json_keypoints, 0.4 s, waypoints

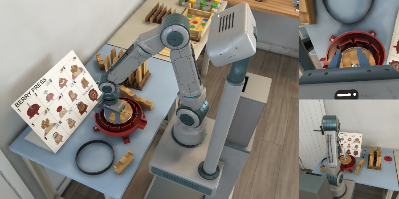R 397 105 128, 1 0 -100, 100 -5 1, 42. Base. Camera -96 795 1146, 28 -62 -73, -91 -40 0
{"arm": {"points": [396.1, 104.7, 248.1, 366.6, 106.7, 127.8, 428.0, 103.4, 128.4]}, "base": [0.0, 0.0, 0.000]}

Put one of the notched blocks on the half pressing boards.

{"arm": {"points": [309.6, 239.7, 220.4, 277.9, 246.5, 100.2, 342.5, 232.6, 100.6]}}
